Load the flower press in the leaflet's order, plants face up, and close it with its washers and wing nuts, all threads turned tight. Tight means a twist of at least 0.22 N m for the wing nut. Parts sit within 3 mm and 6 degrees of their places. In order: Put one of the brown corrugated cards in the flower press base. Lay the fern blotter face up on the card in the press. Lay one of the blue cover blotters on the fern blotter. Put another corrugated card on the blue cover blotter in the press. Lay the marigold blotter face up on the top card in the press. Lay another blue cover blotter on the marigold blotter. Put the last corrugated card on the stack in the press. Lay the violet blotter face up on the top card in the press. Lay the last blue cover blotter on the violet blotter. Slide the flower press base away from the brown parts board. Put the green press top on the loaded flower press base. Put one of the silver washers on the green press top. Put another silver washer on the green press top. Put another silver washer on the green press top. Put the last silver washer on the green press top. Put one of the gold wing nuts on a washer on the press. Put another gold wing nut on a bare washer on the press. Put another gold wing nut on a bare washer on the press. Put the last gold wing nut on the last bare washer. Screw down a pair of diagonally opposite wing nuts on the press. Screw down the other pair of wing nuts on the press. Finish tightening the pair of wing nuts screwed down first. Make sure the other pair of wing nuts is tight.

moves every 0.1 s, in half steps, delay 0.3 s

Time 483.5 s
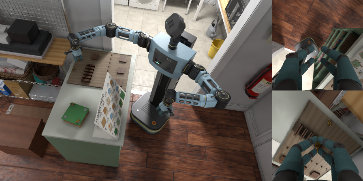C555 R403788515500600500446500584000t519494630i519507631m481507630r481493630e469736555 L573786402501600500407501464015t518515631i519484631m481485631r481516631e649725397

R504496500 B502501502
B510504510
B522509523
B534515535
B541519543
Rt499509496i501483491m501486493r501514493 B543520545
B540518542
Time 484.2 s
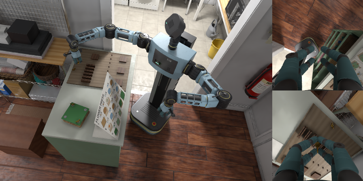C555 R402787506500600499443501582000t519494630i519507631m481507630r481493630e466736546 L575785399500600500408500461015t518515631i519484631m481485631r481516631e651724394

B531514533
B518508519
hold
hold
hold
